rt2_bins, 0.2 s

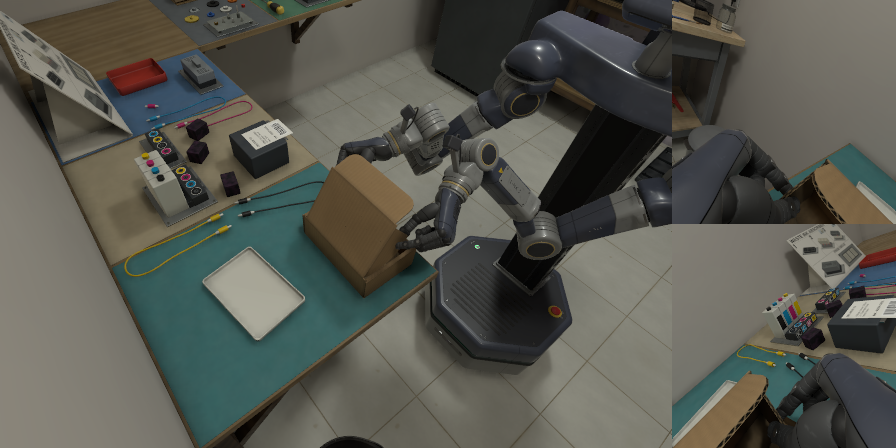R 584 -277 944, 81 33 -49, 38 -92 0, 0, tips 16 39 124, 16 56 127, 6 45 63, -10 43 56, -22 42 51. L 586 -86 946, 80 -35 -49, -40 -91 0, 0, tips 16 -40 124, 16 -54 125, 7 -45 62, -10 -43 56, -22 -42 51. Base. Camera 965 184 1562, -39 -49 -78, -79 61 1

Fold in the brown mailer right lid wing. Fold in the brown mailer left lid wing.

0 123 128 115 128 128 128 253 128 128 128 128 128 128 128 128 128 128 128 128 128 128 128 123 128 116 128 128 128 254 128 128 128 128 128 128 128 128 128 128 128 128 128 128 128 128 128 128
